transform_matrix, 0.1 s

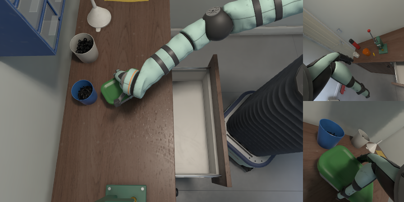R 519 -575 863, 6 2 -100, -19 -98 -3, 81, tips 14 -13 102, 17 93 101, 3 93 105. L 465 -25 1312, 0 0 -100, -100 0 0, 81, tips 13 10 103, 18 -89 104, 3 -90 105. Camera 637 -266 1590, -20 -25 -95, -71 70 -4
right matrix: 0.980 -0.192 0.058 0.519 -0.193 -0.981 0.015 -0.575 0.054 -0.026 -0.998 0.863; gripper: 0.081; thumb: 0.014 -0.013 0.102; index: 0.017 0.093 0.101; middle: 0.003 0.093 0.105
left matrix: -0.001 -1.000 -0.002 0.465 -1.000 0.001 0.002 -0.025 -0.002 0.002 -1.000 1.312; gripper: 0.081; thumb: 0.013 0.010 0.103; index: 0.018 -0.089 0.104; middle: 0.003 -0.090 0.105

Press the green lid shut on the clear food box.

right matrix: 0.980 -0.192 0.054 0.520 -0.193 -0.981 0.008 -0.576 0.052 -0.018 -0.999 0.856; gripper: 0.078; thumb: 0.012 0.019 0.104; index: 0.016 0.059 0.105; middle: 0.004 0.063 0.105
left matrix: 0.000 -1.000 -0.004 0.467 -1.000 0.000 0.004 -0.026 -0.004 0.004 -1.000 1.311
